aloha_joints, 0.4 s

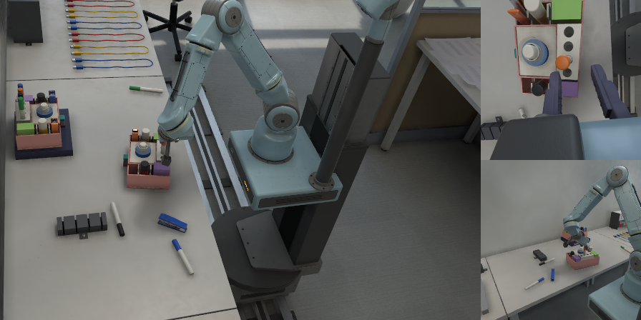R joints 15 33 42 123 -79 76 135, 454 24 162, 2 -52 -85, -100 -2 -1, 36. Torso joints 476. Base. Camera 774 1285 1313, -32 -67 -67, -95 28 16
[0.262, 0.568, 0.741, 2.155, -1.387, 1.330, 2.356, 0.49, 0.476, 0.000, 0.000, 0.000]

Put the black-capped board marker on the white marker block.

[0.096, 0.675, 0.724, 1.909, -1.369, 1.467, 2.248, 0.49, 0.476, 0.000, 0.000, 0.000]
